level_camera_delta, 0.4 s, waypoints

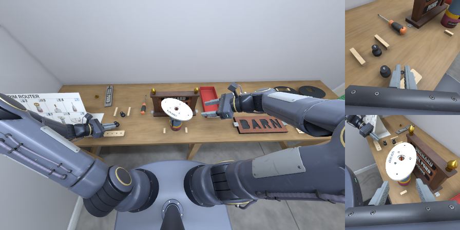R 163 448 335, -73 62 29, 37 0 93, 60. L -376 642 346, 56 65 52, 68 1 -74, 8. Base. Head -3 56. Camera 729, 0 83 55, 100 0 0

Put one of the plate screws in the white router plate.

R500500500 L631401527500493500492 B500500500
